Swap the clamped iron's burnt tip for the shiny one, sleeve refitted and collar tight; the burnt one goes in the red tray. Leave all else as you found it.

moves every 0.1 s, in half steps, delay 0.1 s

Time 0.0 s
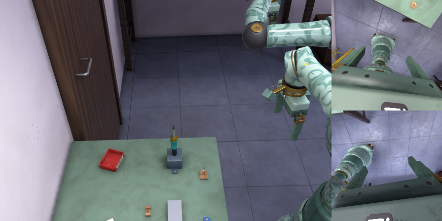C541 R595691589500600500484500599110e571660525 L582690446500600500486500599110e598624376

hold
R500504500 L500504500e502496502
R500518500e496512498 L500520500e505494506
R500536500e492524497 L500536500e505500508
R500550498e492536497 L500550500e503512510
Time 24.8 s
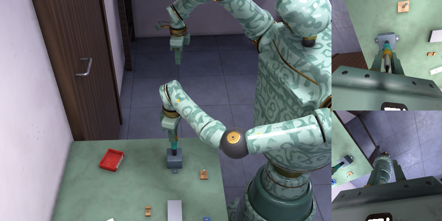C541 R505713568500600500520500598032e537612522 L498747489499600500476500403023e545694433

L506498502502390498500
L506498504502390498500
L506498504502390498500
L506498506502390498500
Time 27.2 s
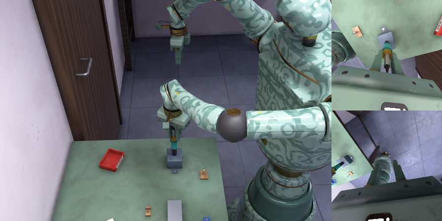C541 R505713568500600500520500598032e537612522 L500747489501600500414500551023e541675432

L498496496500500502511
hold
hold
hold
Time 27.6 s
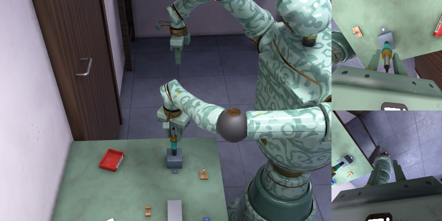C541 R505713568500600500520500598032e537612522 L499747489500600500414500550034e541675432

L500500502500508500500
L500500500500544500500
L502500500500584500500
L502500500498604500500
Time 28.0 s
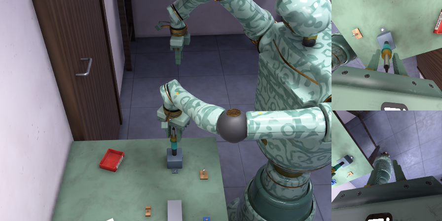C541 R505713568500600500520500598032e537612522 L499746489500600501420500561034e541676432

L502500502498606500500e502514500
L500500502500608500500
L500498500500608500500
L500498498500608500500
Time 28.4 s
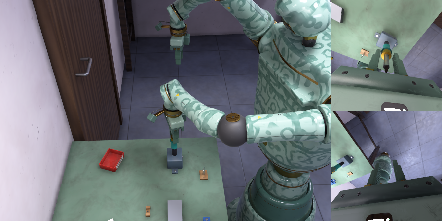C541 R505713568500600500520500598032e537612522 L499747489500600500485500599034e541680432

L502500500500610502500
L502500500500610502500
L502500500498608500500
L500500500498608500500
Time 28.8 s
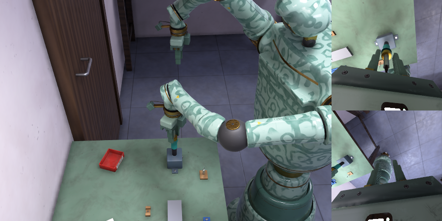C541 R505713568500600500520500598032e537612522 L499747489500600501559499581034e542684431

L502500502500608500500
L502500502500608500500
L500500500500610502500
L500498500500608502500
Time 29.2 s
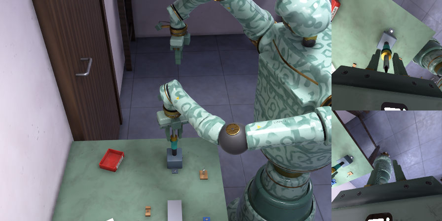C541 R505713568500600500520500598032e537612522 L499747489500600501599500516034e543688432

L502498500498608502500
L502500502498608500500
L500500502500608500500
L500500500500610500500
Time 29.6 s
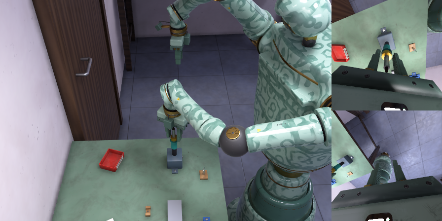C541 R505713568500600500520500598032e537612522 L499747489500600500581500441034e544691432

L500498498500610502500
L502500500500608502500
L502500500500608500500
L502500500500608500500e502504504
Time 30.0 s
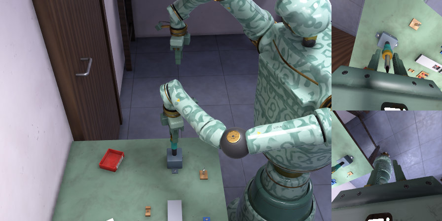C541 R505713568500600500520500598032e537612522 L499747489500600501515501401034e544694433

L500498500500610500500
L500498500500610502500
L500500502500608502500
L500500500500608500500
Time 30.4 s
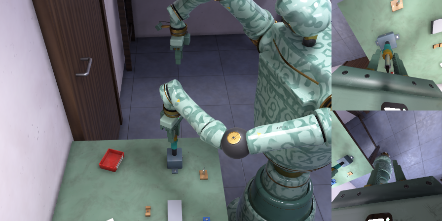C541 R505713568500600500520500598032e537612522 L499746489500600501441500419034e545695434

L500500500500600500500
L502498500500566500500
hold
L502498502500504500500
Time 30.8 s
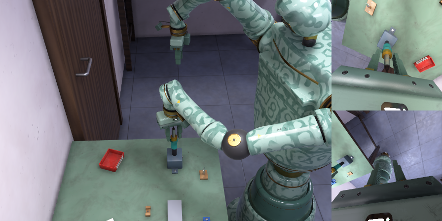C541 R505713568500600500520500598032e537612522 L499747489500600501404500473034e546697435

L500500502500500500466
hold
hold
hold
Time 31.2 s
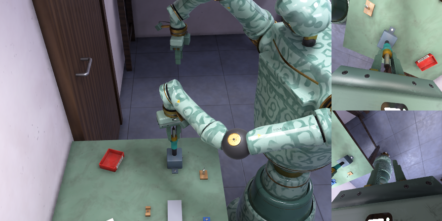C541 R505713568500600500520500598032e537612522 L499747489500600500403500475023e546697435

L502500500500492500500
L502500500500456500500
L502500500500416500500
L504500500500396500500
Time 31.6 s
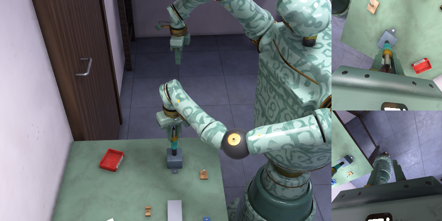C541 R505713568500600500520500598032e537612522 L499747489500600500411500455023e546697435

L504498500500392500500
L506498502500390500500
L506498502500390500500
L506498502500390500500
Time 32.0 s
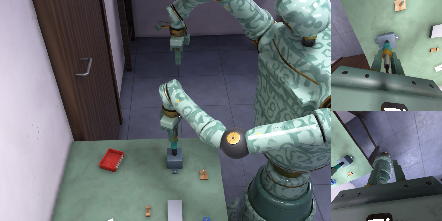C541 R505713568500600500520500598032e537612522 L498746489500600500467500405023e545695434

L508498504502390500500
L508498504502392500500
L508498506502392498500
L508498506502390498500
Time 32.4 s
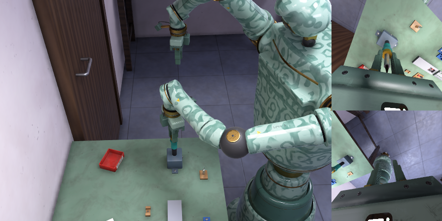C541 R505713568500600500520500598032e537612522 L498746488499600500544500410023e544693433

L508498508502390498500
L508498508502390498500
L506498508504390500500
L505498510504390500500
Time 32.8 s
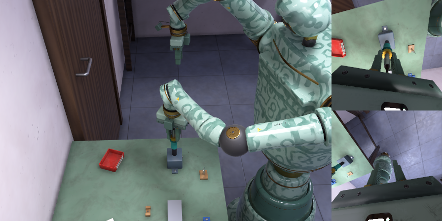C541 R505713568500600500520500598032e537612522 L499746488500600499595500468023e543690432

L504498510504390500500e494480498
L504498510504390500500
L502498510502390500500
L502498510502390500500
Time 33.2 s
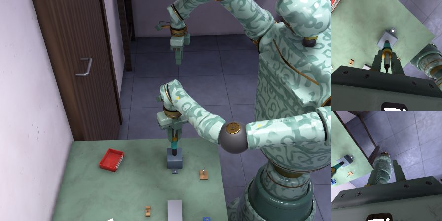C541 R505713568500600500520500598032e537612522 L499746488500600499590500544023e542686431

L500498510504392502500
L500498508504390502500
L500498508502390502500
L500498508502390500500
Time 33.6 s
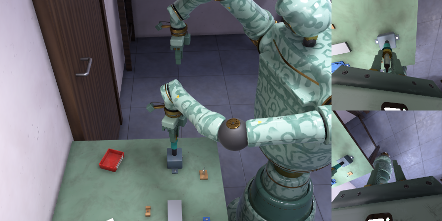C541 R505713568500600500520500598032e537612522 L500746488500600500532500595023e542683431

L498498506502390502500
L498498506502390502500
L498498504502390502500
L498498504502390502500
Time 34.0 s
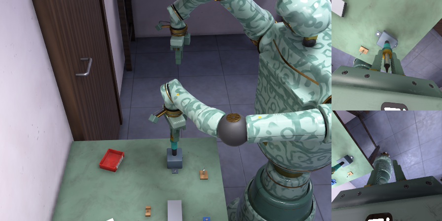C541 R505713568500600500520500598032e537612522 L500746489501600500457500590023e541679432

L500498502502396502500e498472502
L500498502502434502500
hold
hold
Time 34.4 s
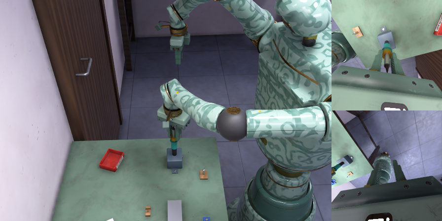C541 R505713568500600500520500598032e537612522 L500746489500600500414500550023e541674433

hold
L500498500502500502511
hold
hold
L500498500500500500500
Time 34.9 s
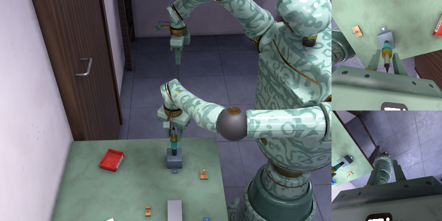C541 R505713568500600500520500598032e537612522 L500746489500600501414500550034e541674432

L502498500500524500500
L502500500498566500500
L502500500498596500500
L500500500500608500500
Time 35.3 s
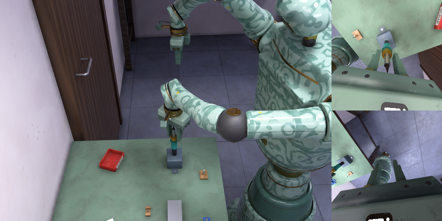C541 R505713568500600500520500598032e537612522 L500746489500600500426500567034e541675432

L500500500500608500500
L500500500500610500500
L500498500500610500500
L500500500498608502500
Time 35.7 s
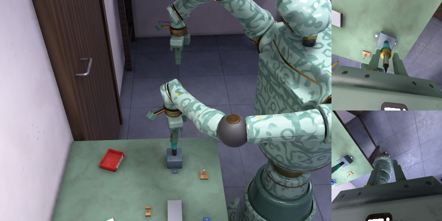C541 R505713568500600500520500598032e537612522 L499746489500600501495499600034e542680432

L500500500498608502500
L502500500500608500500
L502498500500608500500
L502500500500610500500
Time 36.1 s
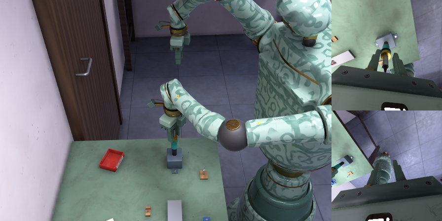C541 R505713568500600500520500598032e537612522 L499746489500600501566500575034e542684431

L500500500498610500500
L500500500498608502500
L500498500500608502500
L502500500500608500500
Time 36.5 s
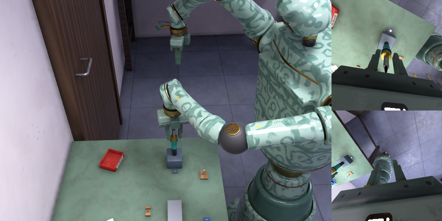C541 R505713568500600500520500598032e537612522 L499746489500600500600500506034e543688432

L502500500500608500500
L500500502500608500500
L500498500500610502500
L500498500500610502500
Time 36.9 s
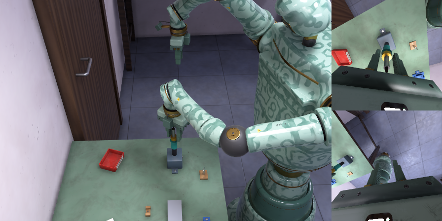C541 R505713568500600500520500598032e537612522 L499746489500600501575500434034e544691433

L500500498500610502500
L500500500498610500500
L502500500498608500500
L502500500500608500500
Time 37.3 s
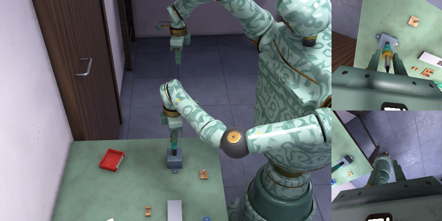C541 R505713568500600500520500598032e537612522 L499746489500600500505500400034e545694434

L500498500500610500500
L500498502500608500500
L500500502500608502500
L502500500500610502500
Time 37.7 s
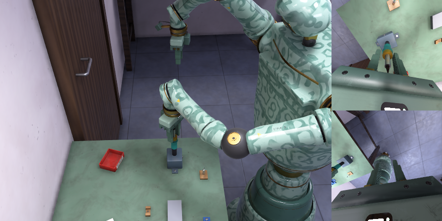C541 R505713568500600500520500598032e537612522 L499746489500600500434500425034e545696435

L502500500500584500500
L500498500500542500500
L500498500500512500500
hold
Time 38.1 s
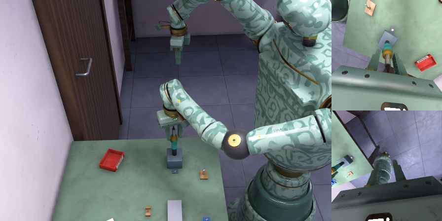C541 R505713568500600500520500598032e537612522 L499746489500600500403500474034e546698435

L500500500500500500466
hold
L502500500
hold
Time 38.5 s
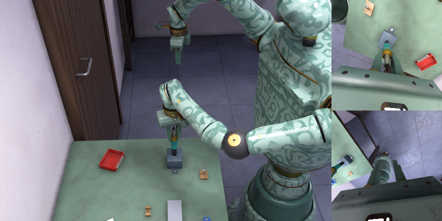C541 R505713568500600500520500598032e537612522 L499746489500600500403500475023e546698435

L502500500500476500500
L502500500500434500500
L504500500500404500500e494486492
L504500500502392500500
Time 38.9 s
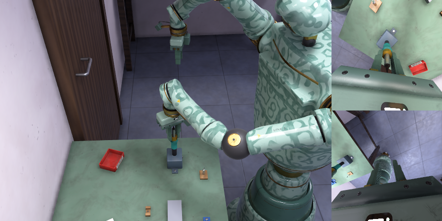C541 R505713568500600500520500598032e537612522 L498746489500600500415500448023e546697435

L504500502502390500500
L506500502500388500500
L506500502500390498500
L508500504502390498500
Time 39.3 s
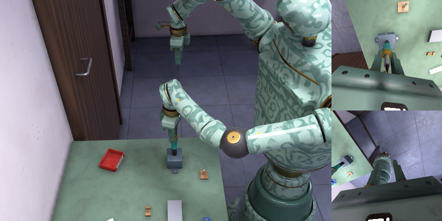C541 R505713568500600500520500598032e537612522 L498746489499600500477500403023e545694434

L508500504502390498500
L508500506502392498500
L508500506502390498500
L508500508502390498500
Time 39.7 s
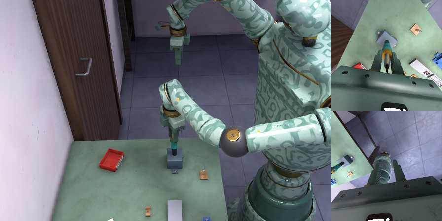C541 R505713568500600500520500598032e537612522 L498746488499600499552500415023e544692433

L508500508502390500500
L508498508504390500500
L505498510504392500500
L505498510504390500500
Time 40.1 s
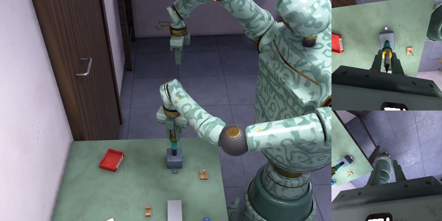C541 R505713568500600500520500598032e537612522 L499746488500600499597500477023e543689432

L504498510504390500500
L504498510504390500500
L504498510504390500500
L502498510502390500500
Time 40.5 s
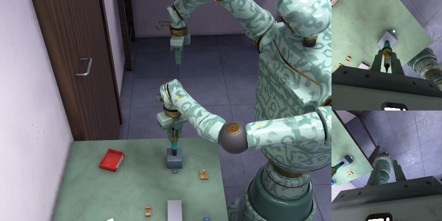C541 R505713568500600500520500598032e537612522 L499746488500600499585500553023e543686431

L502498510502390500500
L500498510502390502500
L500498508502390502500e496474500
L500498508502390502500
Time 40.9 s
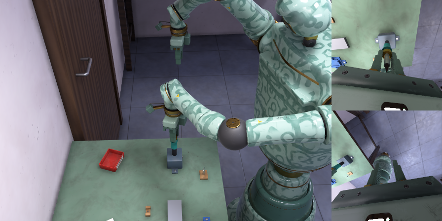C541 R505713568500600500520500598032e537612522 L500746489501600499523500597023e542683432

L500498506502390502500
L500498506502390502500
L500498506502390502500
L500498504502392502500
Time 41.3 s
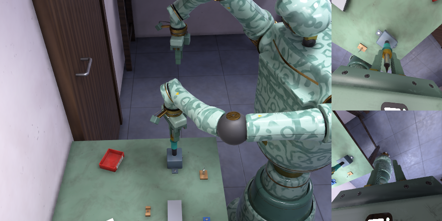C541 R505713568500600500520500598032e537612522 L500746489501600500447501585023e541678432

L500498504502414502500
L502498502502456502500
L502498502
hold
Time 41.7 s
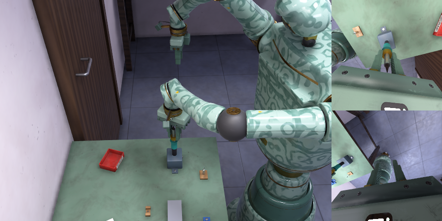C541 R505713568500600500520500598032e537612522 L500746489500600500413500550023e541675433

hold
L502498502502500500511
hold
hold
hold
